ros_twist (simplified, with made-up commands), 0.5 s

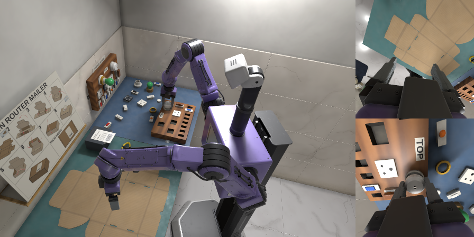R 234 -582 79, 0 0 -100, 95 -31 0, 50. L 554 140 273, 0 0 -100, 0 -100 0, 94. Base. Camera 473 655 1162, -18 -70 -69, -98 18 7

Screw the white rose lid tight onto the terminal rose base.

right_twist: {linear: {x: 0.000, y: 0.001, z: -0.023}, angular: {x: 0.00, y: 0.00, z: 0.00}}
right_gripper: {position: 0.044}
left_twist: {linear: {x: 0.000, y: 0.000, z: 0.000}, angular: {x: 0.00, y: 0.00, z: 0.00}}
left_gripper: {position: 0.094}
cmd_vel: {linear: {x: 0.000, y: 0.000}, angular: {z: 0.000}}
